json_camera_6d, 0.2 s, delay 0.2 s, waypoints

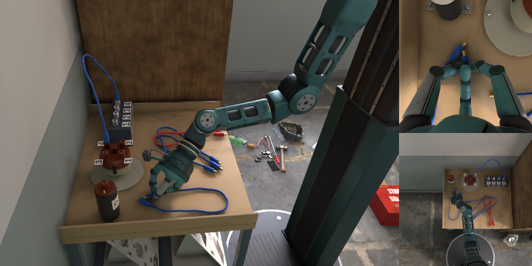R -118 171 894, -51 73 45, 23 -38 89, 9, tips 0 -11 153, 12 7 150, 12 -7 130. Base. Camera 705, 5 -79 -62
{"arm": {"position": [-0.118, 0.171, 0.894], "rotation": [-0.828, -0.561, -0.028, 0.229, -0.384, 0.895], "gripper": 0.009, "thumb": [0.000, -0.011, 0.153], "index": [0.012, 0.007, 0.150], "middle": [0.012, -0.007, 0.130]}, "base": [0.000, 0.000, 0.000]}

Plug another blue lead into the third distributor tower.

{"arm": {"position": [-0.116, 0.147, 0.876], "rotation": [-0.824, -0.554, -0.123, 0.171, -0.448, 0.878], "gripper": 0.009, "thumb": [0.000, 0.013, 0.138], "index": [-0.011, -0.007, 0.132], "middle": [0.011, -0.007, 0.130]}, "base": [0.000, 0.000, 0.001]}
